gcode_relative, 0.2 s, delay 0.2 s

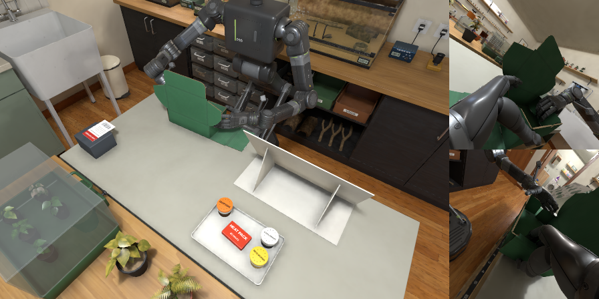R 480 -118 829, -1 12 -99, -6 99 12, 29, tips 15 28 123, 21 73 125, 4 73 124, -12 72 121, -28 70 109. L 457 92 887, 5 -100 -7, -97 -3 -25, 96, tips 15 20 119, 21 -114 120, 4 -114 121, -12 -116 117, -28 -112 97. Base. Camera 1211 633 1660, -55 -37 -75, -57 82 1

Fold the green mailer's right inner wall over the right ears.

T1 G91 G1 X-0.1 Y1.8 Z0.5 A0.0 B0.0 C0.0 S31.9
T1 M100 (middle) 0.0 1.4 0.0
T2 G91 G1 X0.8 Y-0.5 Z-0.9 A0.1 B-0.2 C0.0 S96.0
T2 M100 (ring) -1.1 1.7 0.3
